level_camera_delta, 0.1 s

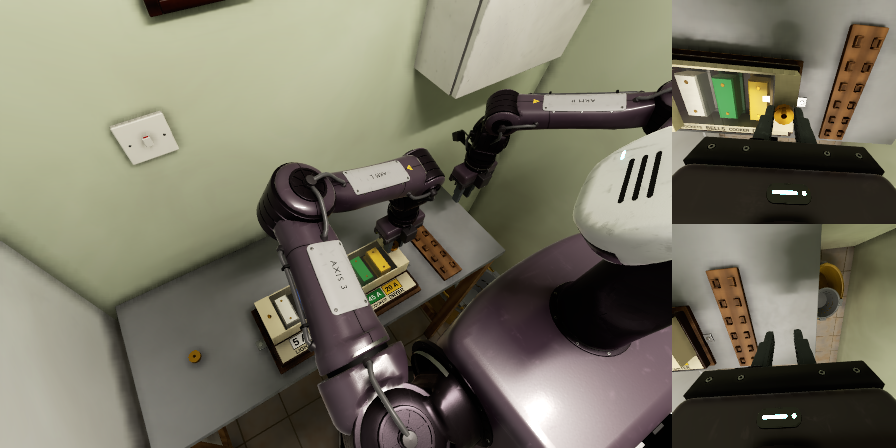R 364 752 624, 0 100 0, 86 0 51, 28. L 162 771 471, 0 100 0, 86 0 51, 27. Base. Camera 1734, 1 82 57, 100 -2 0

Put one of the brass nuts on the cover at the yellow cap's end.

R500500500 L501507500500500500490 B500500500
